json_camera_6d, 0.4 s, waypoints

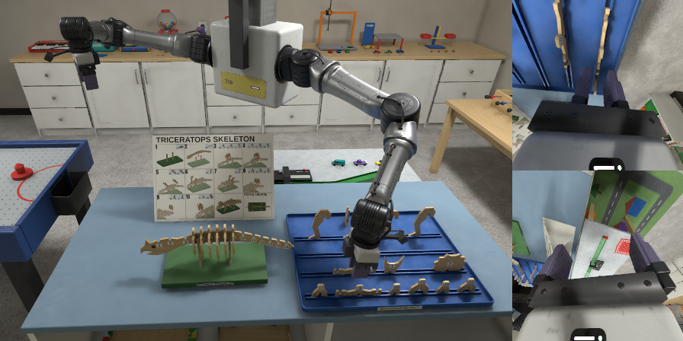R -581 -310 1221, 0 85 53, -53 -45 72, 94. L 266 256 913, 0 84 54, -1 54 -84, 24. Base. Camera 813, 0 -84 -53
{"right": {"position": [-0.581, -0.310, 1.221], "rotation": [-0.849, 0.279, -0.449, -0.528, -0.453, 0.718], "gripper": 0.094}, "left": {"position": [0.266, 0.256, 0.913], "rotation": [1.000, 0.009, -0.009, -0.012, 0.541, -0.841], "gripper": 0.024}, "base": [0.000, 0.000, 0.000]}

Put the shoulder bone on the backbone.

{"right": {"position": [-0.581, -0.310, 1.221], "rotation": [-0.849, 0.279, -0.449, -0.528, -0.454, 0.718], "gripper": 0.094}, "left": {"position": [0.280, 0.301, 0.937], "rotation": [0.999, -0.019, 0.035, 0.040, 0.541, -0.840], "gripper": 0.024}, "base": [0.000, 0.000, 0.000]}
